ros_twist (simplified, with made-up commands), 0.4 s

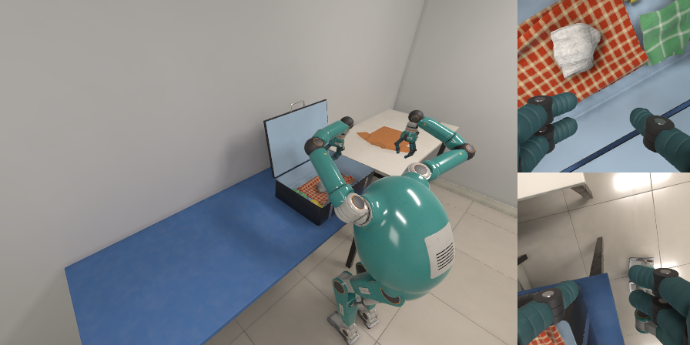R 296 -457 252, 0 0 -100, -100 0 0, 41, tips 0 -30 145, 12 28 146, -12 29 147. L 501 -45 252, 22 17 -96, 33 91 24, 43, tips 0 30 146, 12 -30 147, -12 -29 147. Base. Camera -397 954 1011, 72 -41 -56, -51 -86 -1

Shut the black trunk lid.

right_twist: {linear: {x: 0.000, y: 0.000, z: 0.000}, angular: {x: 0.00, y: 0.00, z: 0.00}}
right_gripper: {position: 0.041}
right_thumb: {thumb_x: 0.000, thumb_y: 0.000, thumb_z: 0.000}
right_index: {index_x: 0.000, index_y: 0.000, index_z: 0.000}
right_middle: {middle_x: 0.000, middle_y: 0.000, middle_z: 0.000}
left_twist: {linear: {x: 0.102, y: 0.022, z: 0.212}, angular: {x: 0.52, y: -0.51, z: -0.61}}
left_gripper: {position: 0.029}
left_thumb: {thumb_x: 0.000, thumb_y: -0.005, thumb_z: 0.000}
left_index: {index_x: 0.000, index_y: 0.005, index_z: 0.000}
left_middle: {middle_x: 0.000, middle_y: 0.004, middle_z: 0.000}
cmd_vel: {linear: {x: 0.000, y: 0.000}, angular: {z: 0.000}}
